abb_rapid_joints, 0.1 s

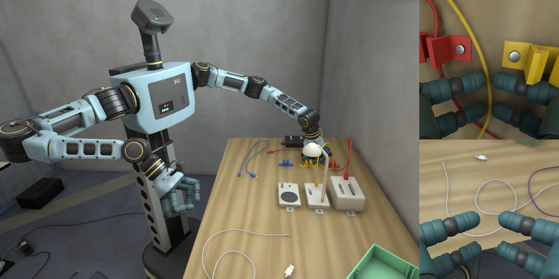R joints 113 92 -127 134 -127 45 -49, 473 -291 171, 65 17 -74, 25 -97 0, 16, tips 19 -16 109, 19 16 109, -19 16 109, -19 -16 109. L joints 64 45 -82 60 68 -62 50, 593 382 -6, 20 11 -97, -85 -48 -23, 5, tips 19 11 109, 19 -11 109, -19 -11 109, -19 11 109. Torso joints 735. Base. Camera 860 -629 617, -60 67 -43, 77 62 -11
T_ROB_R: MoveAbsJ [112.5,91.9,-126.8,133.5,-127.0,44.8,-49.1], vmax, fine, tool0;
T_ROB_R: g_MoveTo 15.7;
T_ROB_R: Set_thumb [18.6,-15.8,109.3];
T_ROB_R: Set_index [18.6,16.1,109.2];
T_ROB_R: Set_middle [-18.6,15.8,108.9];
T_ROB_R: Set_ring [-18.6,-15.9,108.8];
T_ROB_L: MoveAbsJ [63.7,44.7,-82.0,60.1,68.4,-62.3,49.5], vmax, fine, tool0;
T_ROB_L: g_MoveTo 5.3;
T_ROB_L: Set_thumb [18.6,10.6,108.6];
T_ROB_L: Set_index [18.6,-10.9,108.8];
T_ROB_L: Set_middle [-18.6,-11.1,108.9];
T_ROB_L: Set_ring [-18.6,10.6,108.6];
Set_torso [734.5];
Set_base [0.0,0.0,0.0];

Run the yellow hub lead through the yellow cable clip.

T_ROB_R: MoveAbsJ [112.5,91.8,-126.8,133.4,-126.9,44.8,-49.0], vmax, fine, tool0;
T_ROB_R: Set_thumb [18.6,-15.7,109.8];
T_ROB_R: Set_index [18.6,16.3,109.3];
T_ROB_R: Set_middle [-18.6,15.6,109.4];
T_ROB_R: Set_ring [-18.6,-16.0,109.6];
T_ROB_L: MoveAbsJ [63.6,44.4,-82.0,59.6,68.4,-62.2,49.4], vmax, fine, tool0;
T_ROB_L: g_MoveTo 5.6;
T_ROB_L: Set_thumb [18.6,11.6,108.8];
T_ROB_L: Set_index [18.6,-11.1,108.8];
T_ROB_L: Set_middle [-18.6,-11.4,109.0];
T_ROB_L: Set_ring [-18.6,11.0,108.9];
Set_base [0.1,0.0,0.0];
